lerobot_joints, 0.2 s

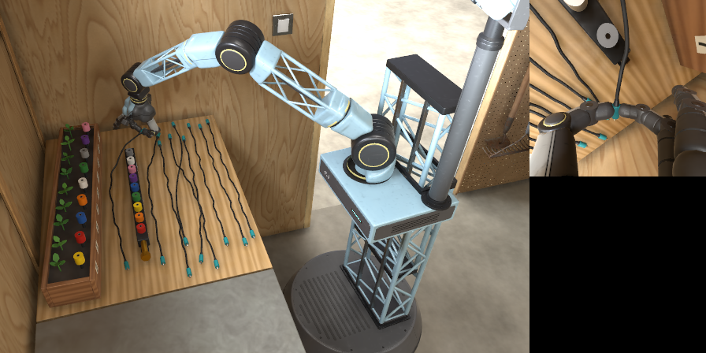R joints 28 51 -20 75 9 45 3, 702 -583 949, 4 -25 -97, 67 -71 21, 5, tips 0 -18 157, 30 98 176, 0 11 160, -30 93 177. Torso joints 512. Base. Camera 822 1014 2073, -28 -70 -66, -93 36 2
{"j1.pos": 27.7, "j2.pos": 51.3, "j3.pos": -20.0, "j4.pos": 74.7, "j5.pos": 8.6, "j6.pos": 44.8, "j7.pos": 2.9, "grip.pos": 3, "thumb_x.pos": 0.0, "thumb_y.pos": -17.5, "thumb_z.pos": 157.0, "index_x.pos": 30.3, "index_y.pos": 98.1, "index_z.pos": 175.5, "middle_x.pos": 0.0, "middle_y.pos": 10.6, "middle_z.pos": 159.7, "ring_x.pos": -30.3, "ring_y.pos": 93.0, "ring_z.pos": 177.2, "t1.pos": 512.5, "forward.pos": 0.0, "left.pos": 0.0, "turn_left.pos": 0.0}

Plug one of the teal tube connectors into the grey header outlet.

{"j1.pos": 25.1, "j2.pos": 48.3, "j3.pos": -21.5, "j4.pos": 80.7, "j5.pos": 11.0, "j6.pos": 37.6, "j7.pos": 9.3, "grip.pos": 0, "thumb_x.pos": 0.0, "thumb_y.pos": 3.5, "thumb_z.pos": 143.0, "index_x.pos": 30.3, "index_y.pos": 98.9, "index_z.pos": 174.6, "middle_x.pos": 0.0, "middle_y.pos": -22.4, "middle_z.pos": 133.7, "ring_x.pos": -30.3, "ring_y.pos": 92.3, "ring_z.pos": 176.9, "t1.pos": 512.5, "forward.pos": 0.0, "left.pos": 0.0, "turn_left.pos": 0.0}
